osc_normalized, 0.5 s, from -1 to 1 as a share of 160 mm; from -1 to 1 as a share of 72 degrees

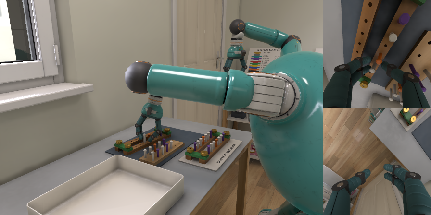R 349 -348 252, -1 0 -100, 68 74 -1, 29, tips 0 -24 145, 12 23 147, -12 23 147. L 553 124 47, 14 23 -96, -96 -21 -19, 21, tips 0 18 145, 12 -21 147, -12 -20 147. Base. Camera -55 900 445, 54 -80 -27, -83 -56 -2

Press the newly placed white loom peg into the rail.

[0.000, 0.000, 0.000, 0.000, 0.000, 0.000, 0.53, 0.000, 0.000, 0.000, 0.000, 0.000, 0.000, 0.000, 0.000, 0.000, 0.000, 0.004, 0.146, -0.121, 0.077, 0.000, 0.64, 0.000, 0.013, 0.001, 0.000, 0.013, 0.000, 0.000, 0.011, -0.001, 0.000, 0.000, 0.000]
